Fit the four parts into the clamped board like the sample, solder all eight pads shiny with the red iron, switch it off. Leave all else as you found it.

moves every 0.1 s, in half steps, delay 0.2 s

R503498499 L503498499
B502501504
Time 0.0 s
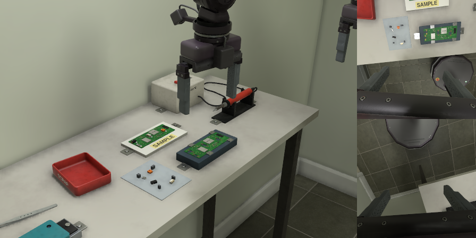C527 R613593526500600500422500438110e695572506 L516592450500600500579500562110e554499392

B508505515
B516510529
B523514543
B528518555
B532521563
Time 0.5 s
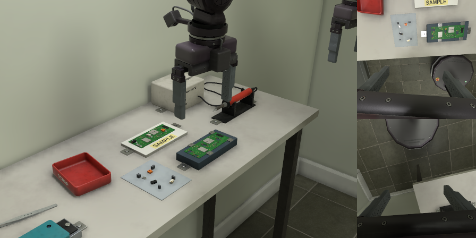C527 R604593524500600500426500433110e688572508 L513592443500600500575500567110e553499388

B535523568
B536524571
B536524571
B534522566
B530520558
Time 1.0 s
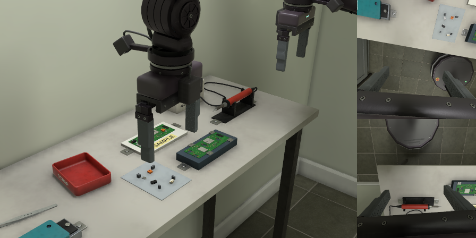C527 R566593510500600500445500417110e654572516 L498593408500600500555500583110e552499367

B525517549
B519512538
B512507524
B505503509
hold
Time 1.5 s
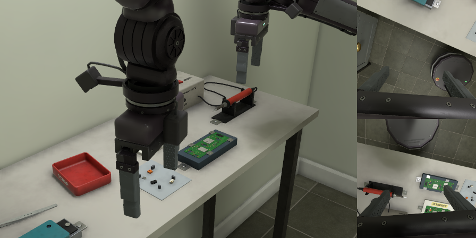C527 R542593493500600500461500408110e624572516 L493593381500600500539500592110e555499348

hold
hold
hold
R498500499
hold
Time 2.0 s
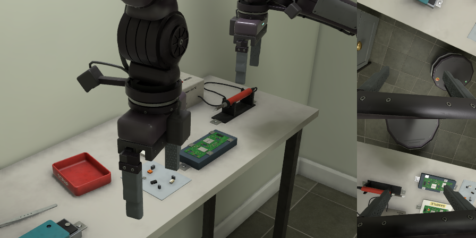C527 R541593493500600500462500407110e622572515 L494592380500600500538500593110e555499347

hold
hold
hold
hold
R497498501501498503500
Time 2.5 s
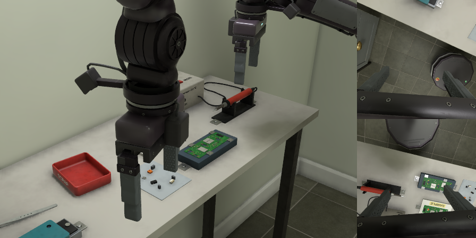C527 R540593492500600500462500407110e622572515 L494592379500600500538500593110e555499347

R486494501503496507500
R472488500508494514500
R459484499510488522500
R444478496513484529500
R432472492516480535500
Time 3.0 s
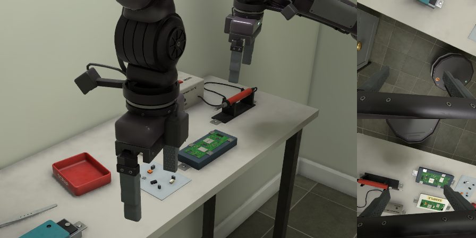C527 R535591492492600504466501406110e619572517 L494592379500600500538500593110e555499347

R425466485517474541500
R424462480516470543500
R425460473518466544500
R428462468519460542500
R435468465518456539500
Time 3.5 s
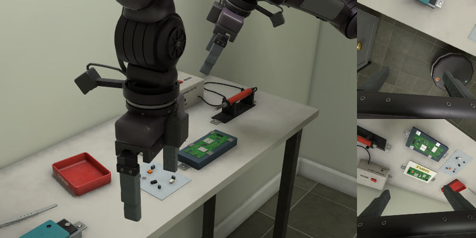C527 R515583488456589513488508401110e609568530 L494593379500600500538500593110e555499347

R448480466518454536500e448448567
R460494473517452529500e449436572
R472508485518452520500e456430569
R483524501518454513500e462426566
R492536521519456504500e471424564
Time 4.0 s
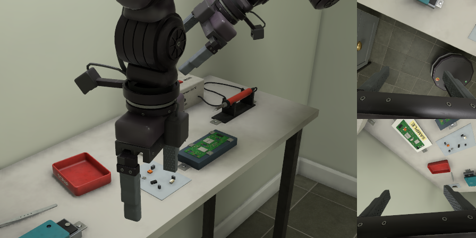C527 R499578479427568501524528407110e595554548 L494592379500600500538500593110e555499347

R501544545518462494500e478422559
R509548566517468487500e484420553
R516548582516476482500e492420549
R519544596515482479500e497422543
R524536603513488478500e502428536
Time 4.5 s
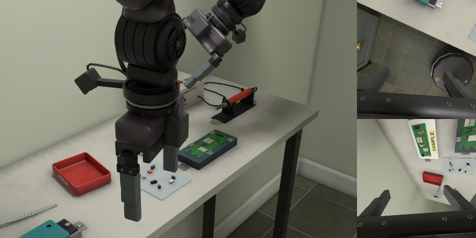C527 R498590490431571487555541428110e587533566 L494592379500600500538500593110e555499347

R528528605511494478500e506434532
R529520599509500477500e509442528
R529512592506502478500e506450518
R527506579504504481500e506458513
R525502564504504486500e507468511
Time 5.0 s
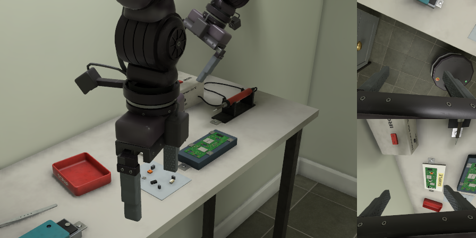C527 R505598518448585490568535436110e589514577 L494592379500600500538500593110e555499347

R520500545503504490500e502480504
R511500528501502494500e501486503
R507500511
hold
hold
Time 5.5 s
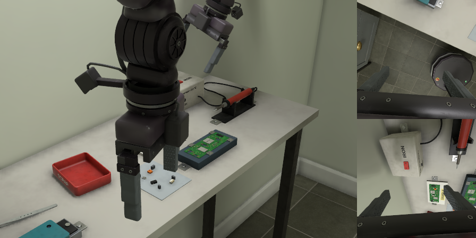C527 R509599531457590494570529435110e592505580 L494592379500600500538500593110e555498347

R502498501
hold
R503498502
R505498503
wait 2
R498504508501502494460 L503506518500504500500
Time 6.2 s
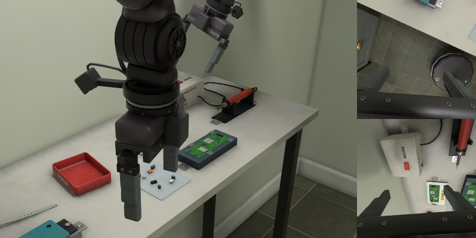C527 R509599531457590494570529435110e592505580 L494592379500600500538500593110e555498347

R491510515505502484460 L504514540500506500500
R482518522506500475460 L503524565500510500500
R478522529507500469460 L502532585500514500500
R478524533509502466460 L504536594500516500500
R479522532511502467460 L505536592499514502500
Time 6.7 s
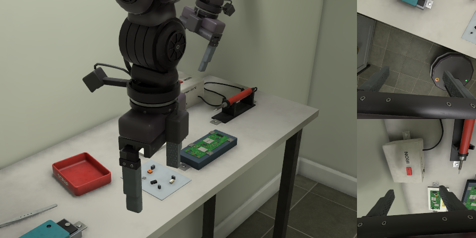C527 R506602535470595497573521435084e586505576 L494597390500600500543500590110e551498350

R487516522508502475460 L506536590501514503500
R493506515505502484460 L506534590502516501500e441510560
R498502511503500490466 L507532593500516500500e441510567
R500500507 L507534593500514500500e444516574
L505536592500514500500e449520577
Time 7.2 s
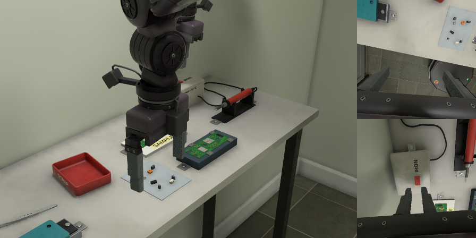C527 R501607541494600504576507435012e571506560 L494608415500600500556500583110e535500362

L504536591500516500500e455520578
L504534591502516501500
L504532586502514501500
L505526569500510500500
L504516544500508500500
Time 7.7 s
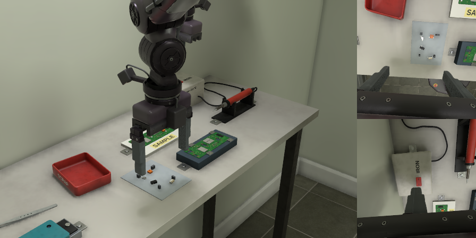C527 R501607542494600505576507435000e570507558 L495618441500600500567500574110e522506383

L503506523
L504500509
L503500502
hold
hold
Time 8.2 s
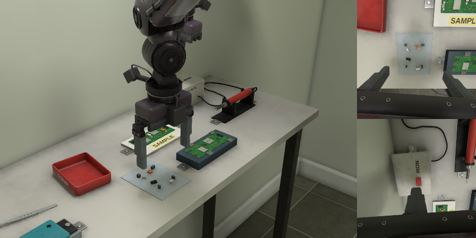C527 R501607542494600505576507435000e570507558 L495621450500600500571500570110e519509393

hold
hold
hold
L504496500
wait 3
L498508499499508502460
L491520495499516502460
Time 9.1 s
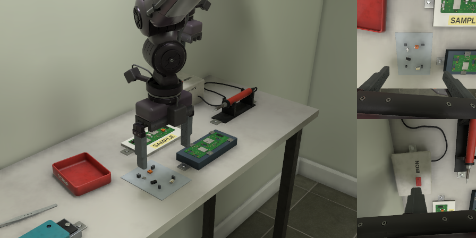C527 R501607542494600505576507435000e570507558 L495621449500600500571500571110e519510393

L485534491500522500460
L480544490500528500500e496516530
L484538492500524500500e496512530
L489522496502516501460
L495510497501508503460
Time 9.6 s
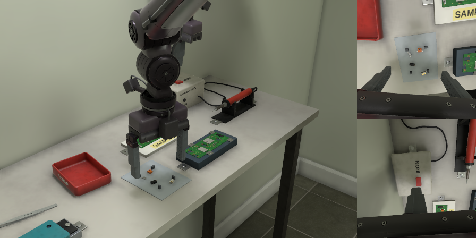C527 R501607542494600505576507435000e570507558 L492629448500600500582500558096e519512396

L499504497499504502460
L503500499500502500460
L504498500500500500460
L503498499500498500460
L502498501500500500473
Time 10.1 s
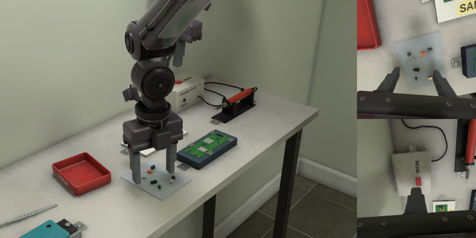C527 R501607542494600505576507435000e570507558 L490633447500600500586500551060e519513398

hold
hold
hold
L503504499
L503510499
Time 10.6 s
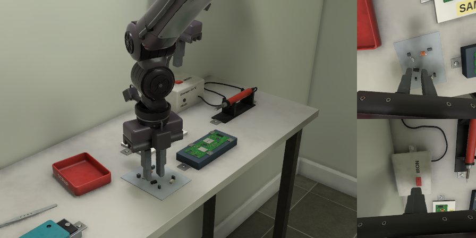C527 R501607542494600505576507435000e570507558 L490633447500600500586500551019e519513398

L503512499
L502510501
L502506501
L502502501
L503500499
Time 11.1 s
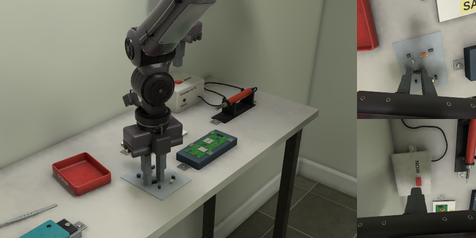C527 R501607542494600505576507435000e570507558 L490636447500600500586500551019e519515399

hold
L503498499500500500491
hold
hold
hold
hold
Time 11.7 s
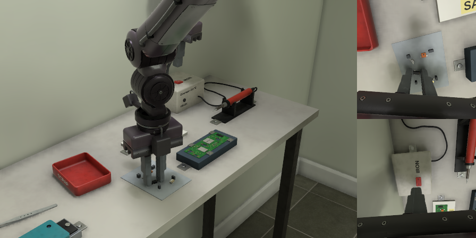C527 R501607542494600505576507435000e570507558 L490636447500600500586500551014e519515400

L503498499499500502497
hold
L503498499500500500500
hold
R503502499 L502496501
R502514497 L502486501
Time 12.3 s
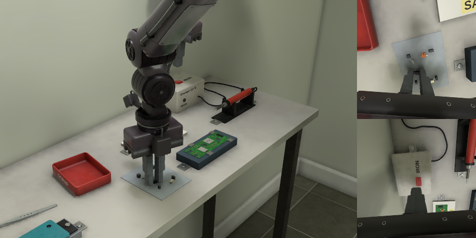C527 R501607542494600505576507435000e570507558 L490636447500600500586500551012e519515400

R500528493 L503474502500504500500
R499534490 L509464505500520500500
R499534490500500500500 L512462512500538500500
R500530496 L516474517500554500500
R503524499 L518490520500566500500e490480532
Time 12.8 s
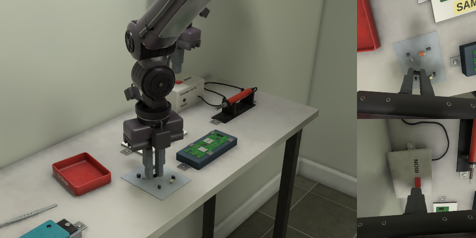C527 R500613540495600504576507435000e569510555 L490631448500600500589500545013e518512398

R503518502 L519496523500572500500e491486534
R504514500 L519496523500572500500e497504521
R506516501 L522500522500572500500e501518510
R507516504 L520500521499572502500e500512516
L519500523499572502500e500510516
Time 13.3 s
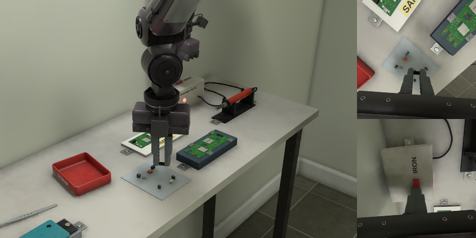C527 R499618539494600504576507435000e568514551 L494628453500600500599500485012e517508402

R507514504 L516498524500572500500e498504520
R507502504 L518500525498572499500e499504518
R507486504 L518498525500572500500e499504518
R509466508 L520498521500572500500e499500518
R511448509 L520496521500572500500e499502521
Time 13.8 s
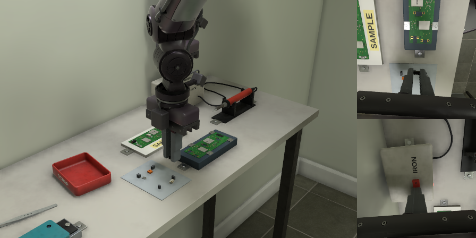C527 R499618539494600505576507435000e568514551 L499628459500600500566500425012e517510405

R513448510 L523496521500572500500e499502521
R511458509 L521496520500572500500e499502521
R505478503 L520498521500572500500e499502525
R502492501 L517500522500572500500e500502523
R502498501 L517500522500572500500e501506517
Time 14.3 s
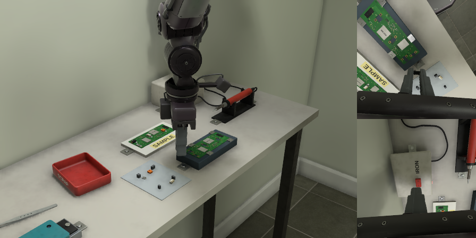C527 R501609541494600505576507435000e570507558 L504628464500600500510500400012e516510409

L518500520500568500500
L517502515500556500500
L512506512500540500500e502510515
L508508507500520500500e504518505
L504506500500506500500e503516502
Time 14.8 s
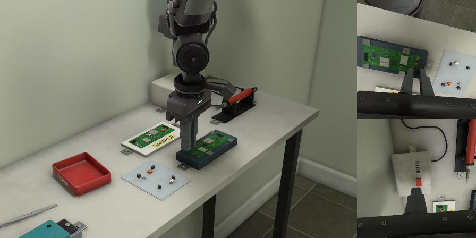C527 R501607542495600505576507435000e570507558 L508628470500600500443500418012e516510415

L501504498
hold
hold
hold
hold
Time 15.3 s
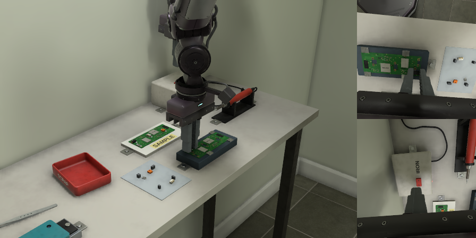C527 R501607542495600505576507435000e570507558 L509630471500600500435500424012e517512415

hold
R504498498
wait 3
L503502499
L503504499
L503504499
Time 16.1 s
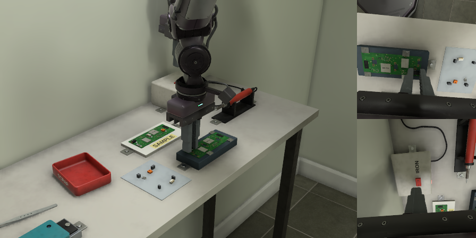C527 R501607542495600505576507435000e570507558 L509630471500600500435500424012e517512415

L502502501
L503502499
L504502498
L505502496
L507502497
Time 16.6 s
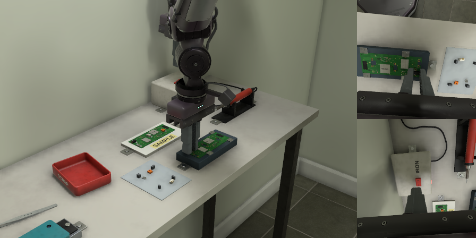C527 R501607542495600505576507435000e570507558 L509631471500600500435500424012e517513415

hold
hold
L505500499
L504498500500500500506
hold
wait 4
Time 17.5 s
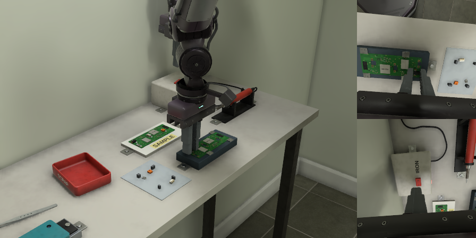C527 R501607541495600505576507435000e570507558 L509631471499600500435500424018e517513415

L500492500
L498486496500496500497
L489484491500476500500
L478484482500454500500
L470490477500438500500
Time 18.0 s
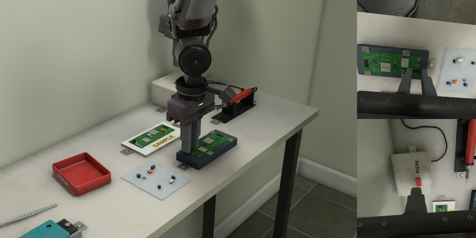C527 R501607542495600504576507435000e570507558 L509630471500600500438500421018e517512414

L464498474500430500500
L463500476500428500500
L464500474500428500500
L464498474500428500500
L463500473499426502500
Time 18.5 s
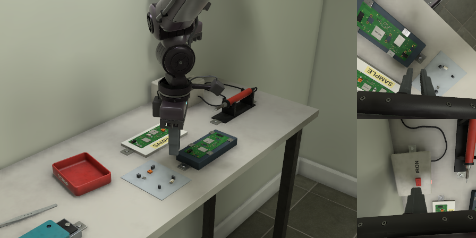C527 R501607541495600505576507435000e570507558 L499628465500600500496500400015e518515407

L463508476499428502500
L466516475500430500500e505518503
L475516480500444500500
L482514487500464500500
L491508495502480501500
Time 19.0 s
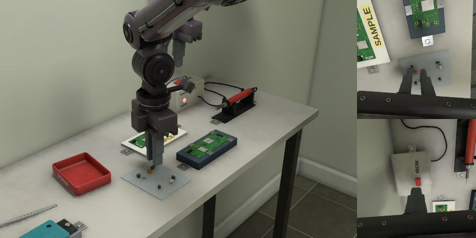C527 R501607541495600505576507435000e570507558 L489631457500600500560500420015e519520403

L499504497501490503500
hold
L502498501500500500500
hold
hold
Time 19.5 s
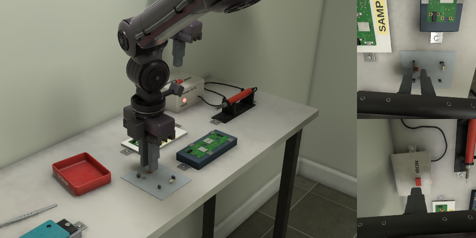C527 R501607541495600505576507435000e570507558 L487633456500600500570500429015e520522403

hold
L503502499
L504508500
L504512500
L503512499
hold
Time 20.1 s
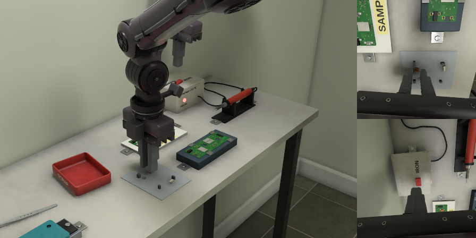C527 R501607541495600505576507435000e570507558 L487634456500600500570500429015e520522404

L503502499
hold
hold
L503498502500500500493
hold
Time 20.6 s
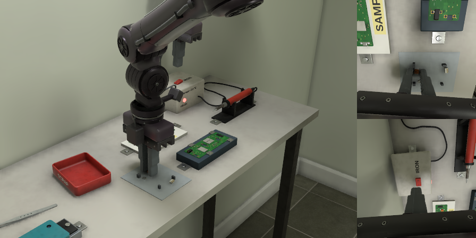C527 R501607541495600505576507435000e570507558 L486636456500600500570500429015e521523405

L503498499
hold
hold
L503498499500500500497
hold
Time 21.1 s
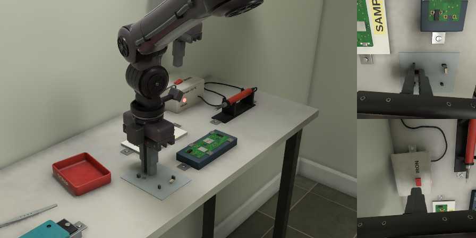C527 R501607542495600505576507435000e570507558 L487636456500600500570500429009e521523405

hold
L503486502
L505472503499496502500
L517464510499480502500
L534464521500462500500
L549476534500446500500
